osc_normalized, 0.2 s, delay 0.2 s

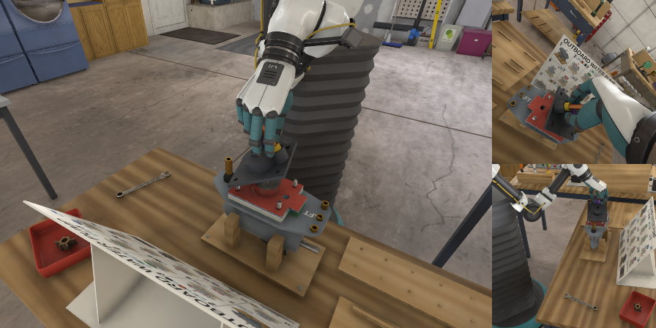R 507 -328 296, 0 0 -100, 77 -64 0, 20, tips 16 27 124, 23 62 125, 6 64 125, -10 41 61, -21 40 56. Base. Camera 891 -458 562, -77 18 -61, 21 98 1

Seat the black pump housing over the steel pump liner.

[-0.001, -0.014, 0.014, 0.000, 0.000, 0.000, 0.59, 0.000, 0.000, 0.000, 0.000, 0.000, 0.000, 0.000, 0.000, 0.000, 0.000, 0.000, 0.000, 0.000, 0.000, 0.000, 0.000, 0.000, 0.000]
